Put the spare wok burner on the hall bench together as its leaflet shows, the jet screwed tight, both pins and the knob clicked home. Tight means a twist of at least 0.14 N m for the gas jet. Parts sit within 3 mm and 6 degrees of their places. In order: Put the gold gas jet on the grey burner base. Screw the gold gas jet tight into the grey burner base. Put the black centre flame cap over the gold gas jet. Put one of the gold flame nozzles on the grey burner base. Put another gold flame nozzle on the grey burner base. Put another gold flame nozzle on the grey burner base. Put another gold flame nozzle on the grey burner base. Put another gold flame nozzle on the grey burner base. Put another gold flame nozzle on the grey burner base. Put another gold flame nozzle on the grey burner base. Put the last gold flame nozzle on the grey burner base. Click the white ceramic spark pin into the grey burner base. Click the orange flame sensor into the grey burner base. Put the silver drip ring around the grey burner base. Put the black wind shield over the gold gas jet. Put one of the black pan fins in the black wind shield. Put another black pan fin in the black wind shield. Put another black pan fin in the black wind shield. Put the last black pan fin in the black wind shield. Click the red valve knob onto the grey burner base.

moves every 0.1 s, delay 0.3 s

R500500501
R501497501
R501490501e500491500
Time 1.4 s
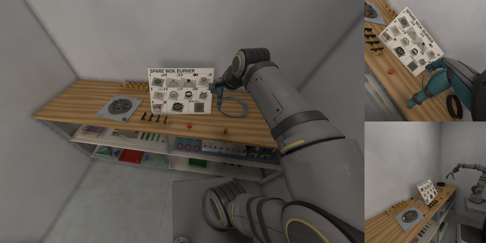C549 R536580349500600500492500600081t513490603i518589604m503590605e548550247

R501481501e500482500
R500472501e500474500
R500468501e500471501
R500468501e500471501
R501473501e500472500
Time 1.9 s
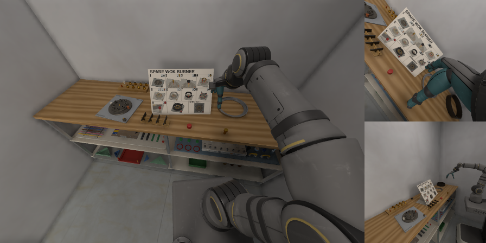C549 R537579349500600500492500600081t513490603i518589604m503590605e548550247

R501482501e500476499
hold
hold
hold
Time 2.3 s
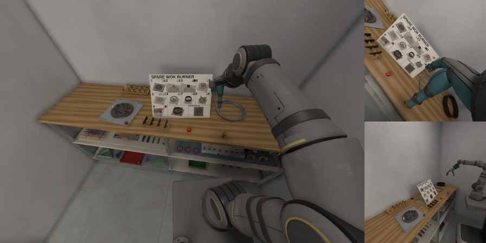C549 R536579349500600500492500600081t513490603i518589604m503590605e548550247

hold
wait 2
Ri501500500m501500500
Ri502500500
Rm502500500
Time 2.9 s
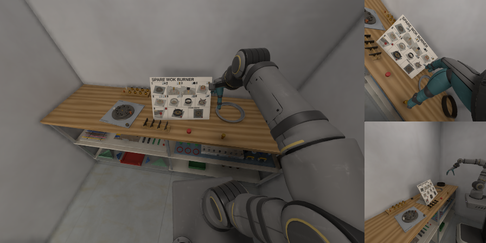C549 R537580349500600500492500600081t513490603i519589604m504590605e548550247

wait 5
B502504499
B504511497
B507519495
B510526494
B513533492
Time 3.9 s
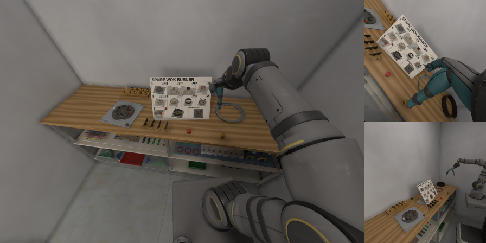C549 R536580349500600500492500600081t513490603i520589604m506590605e548550247

B516540491
B519546489
B521552488
B522556486
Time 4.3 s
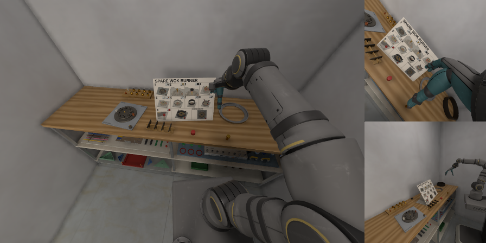C549 R536580349500600500492500600081t513490603i520589604m506590605e548550247

B524560485
B526564484
B527567484
B527568484
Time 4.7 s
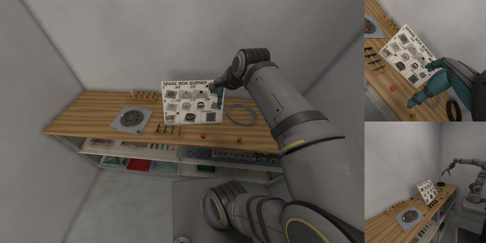C549 R536580349500600500492500600081t513490603i520589604m506590605e548550247

B528568484
B528569483
B527568483
B526566484
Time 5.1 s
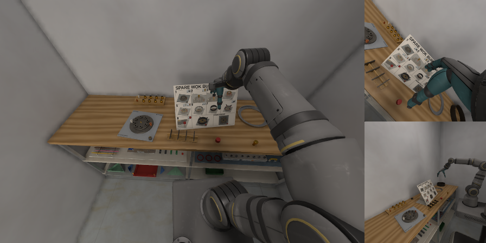C549 R537580349500600500492500600081t513490603i520589604m506590605e548550247

R501500500 B526563485
B525560485
B522556486
B520551488
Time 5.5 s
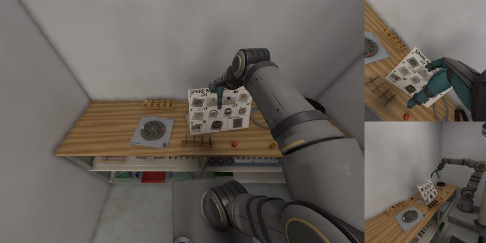C549 R537580349500600500492500600081t513490603i520589604m506590605e548550247

B518545489
B516539491
B513533492
B510526494
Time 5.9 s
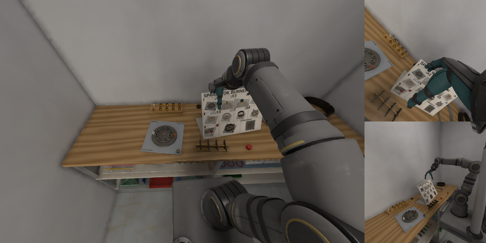C549 R537580349500600500492500600081t513490603i520589604m506590605e549550247

B507518496
B504510497
hold
hold
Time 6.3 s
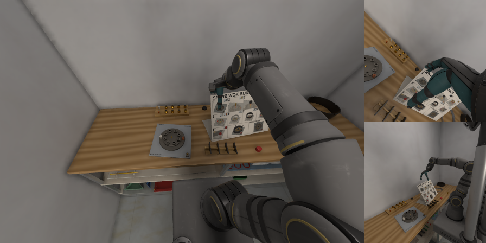C549 R537580349500600500492500600081t513490603i520589604m506590605e549550246

hold
hold
R518500500500502500500t500501500i500496501m500498500
R538500498500504500500t500507501i500490501m500493500
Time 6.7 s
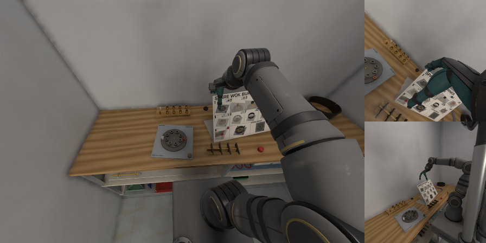C549 R537580349500600500493500600081t513490603i520589604m506590605e548550246

R559500497499507500500t500512501i500486501m500488500
R571500496499509500500t500515501i500488500m500488500
R577500496499510500500t500512500i500489500m500488500
R580500495499512500500t500512500i500489500m500488500
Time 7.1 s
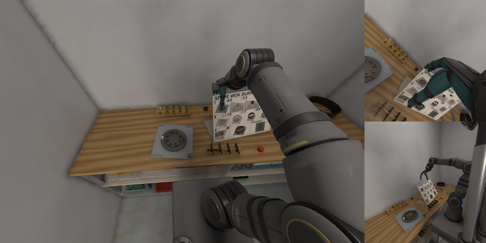C549 R541580348500600500494500600081t513492604i520584605m505587605e549550246

R580500495499513500500t500506500i500496500m500488500
R581500495498514499500t500505500i500495500m500495500
R581500495498515499500t500504500m500496500
R581500495498516499500
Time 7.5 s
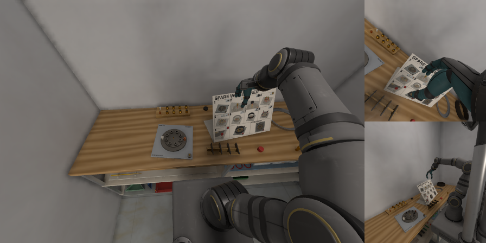C549 R564580347499600499505501600050t513508605i520568606m505571605e549550247

R581501495499517500500t500504499i500497499m500496499
R581501495499517500500t501517497i499491498m500491498
R580502495499518499500t500501500i500501500m500501500
R580503496499518498500m500503501
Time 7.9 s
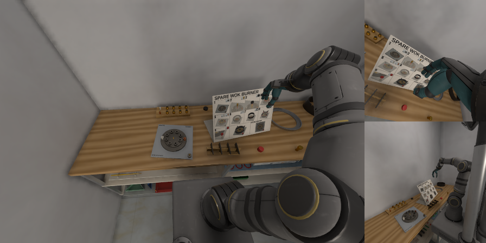C549 R590580345498600497521503598038t513513605i520564606m505564605e548548255

R580508496499518498500i501505501
R581513496499518499500
R581520496499518500500t500498500
R579525495499518501500
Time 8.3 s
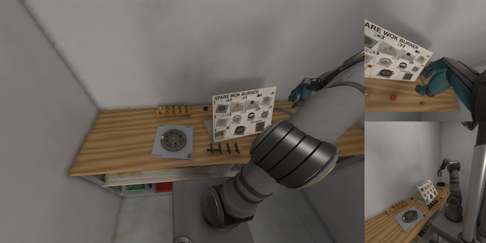C549 R616581343497600496539504592031t513519604i519562605m505562605e546548277

R576532495499518501500
R572538495499518501500
R567545496499518501500
R561551496500518501500
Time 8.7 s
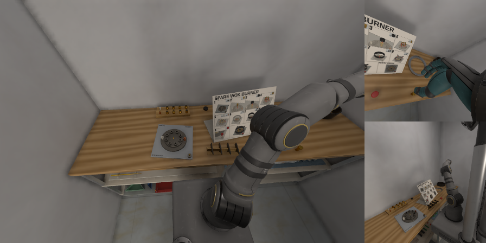C549 R642585341497600495557506582036t513515604i520564605m505564605e560559295

R554558497500517500500
R547564497500516500500
R538569498500516500500
R530573499500515500500
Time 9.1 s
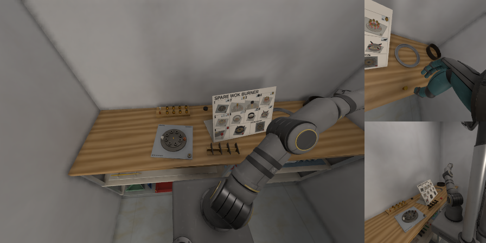C549 R664599340494600494572509569036t513515604i520564605m505564605e579573298

R521576500500514500500e505530515
R514578501500513500500
R508578501500512500500
R504575500500511500500
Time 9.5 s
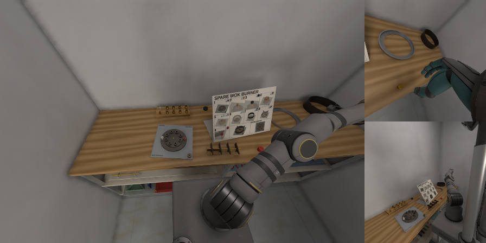C549 R677621338492600495583510555036t513515604i520564605m505564605e588586299

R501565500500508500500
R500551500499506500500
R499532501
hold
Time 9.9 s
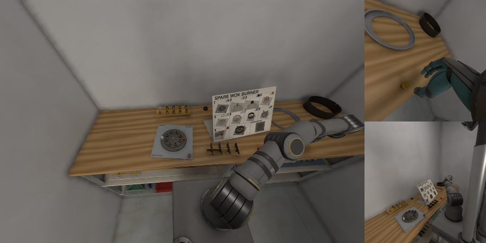C549 R681646339491599496589510544036t513515604i520564605m505564605e588595304

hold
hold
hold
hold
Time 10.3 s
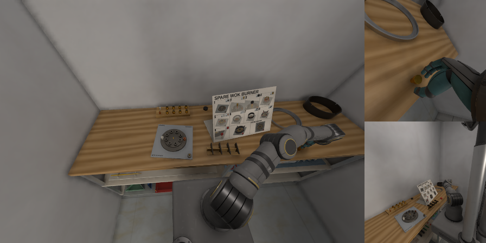C549 R681659339490599496592511539036t513515604i520564605m505564605e588600306

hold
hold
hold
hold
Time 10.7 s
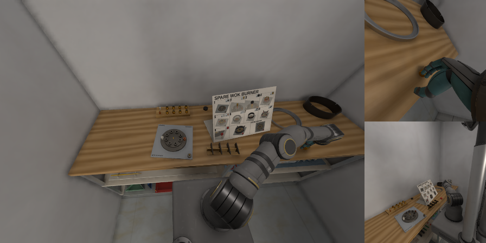C549 R681659339490599496592511539036t513515604i520564605m505564605e588600306

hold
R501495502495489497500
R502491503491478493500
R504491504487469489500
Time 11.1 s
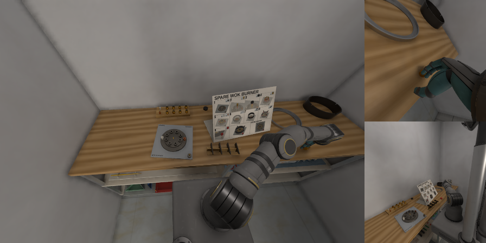C549 R681659339490599496592511539036t513515604i520564605m505564605e588600306

R505494504487467487500
R506497504487466486500
R507500504488466485500e499495499
R507505503490466484500e498494499
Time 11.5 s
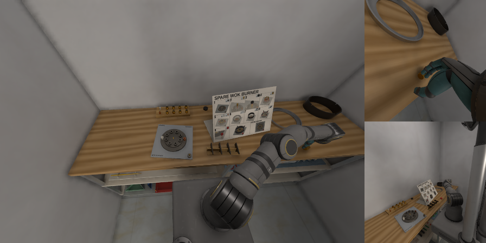C549 R682657339498599487584509554036t513515604i520564605m505564605e588599305

R506508503492469484500
R504508501495478489500
hold
hold
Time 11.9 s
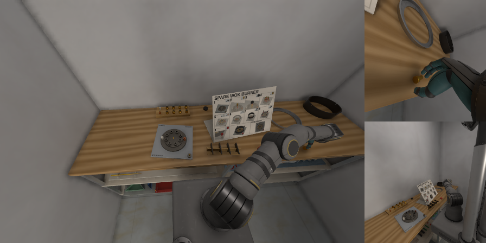C549 R685657340521595477559506581036t513515604i520564605m505564605e588597305

hold
hold
hold
Rt500499500i500501500m500499500
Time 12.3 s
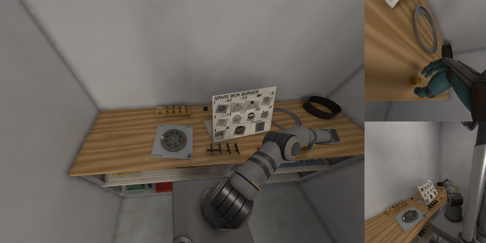C549 R687659340534591478543505590036t513515604i520564605m505564605e589596304

Rt500494501i499507501m499492496
Rt500485501i496517501m499481483
Rt500479500i495521499m499476467
Rt500481498i494517497m500483464
Rt500488498m501492478
hold
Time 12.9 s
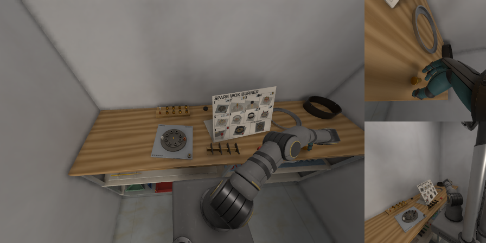C549 R687659340534591478543505590045t513505606i518576607m505549594e589596304

Rm501500496
hold
R501500501499494496500t500505501i499495501
R504500501498483491500t500511501i499490501
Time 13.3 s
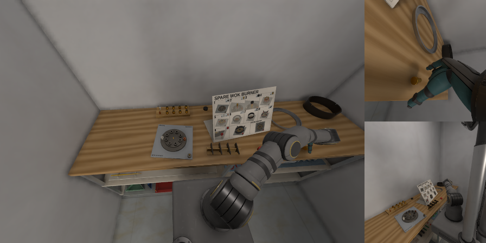C549 R687659340534591478543505590060t512490603i513589604m505536565e589596304

R506501501497474485500t500513501i500489501
R507501501498468482500t500512500i500487500
R506502501499465480500t500511500i500488500
R506503500501464480500t500511500i500488500
R506505499503465481500t501513499i501489499m500500499
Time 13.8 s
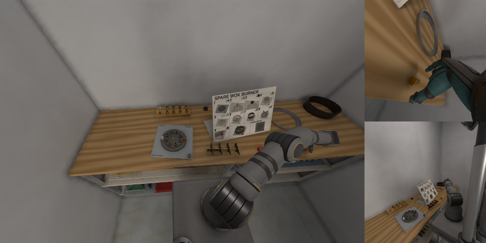C549 R688659340544588482530504595046t513500605i512579605m506537563e590594302

R505509499504468482500t500500499i500499500
R504509498504474485500t500501500i500500501
R502506499503484490500t501514498i502484497m500500499
Rt500501500i500499500m499500500
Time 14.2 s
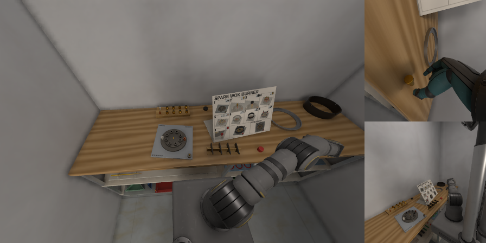C549 R691660341565576504493501600025t513513605i513564605m506537563e595593294

hold
R500499500m500500501
hold
R500500500
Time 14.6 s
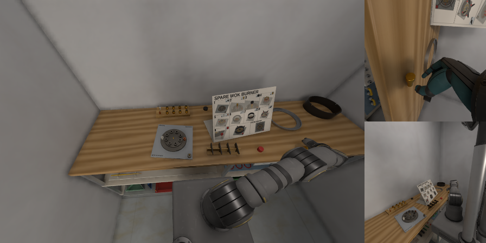C549 R692662341571567522471500596013t513521604i514555604m505537562e599598288

R500502499500502500500
R501505498500503500500
R501508499
R500510499
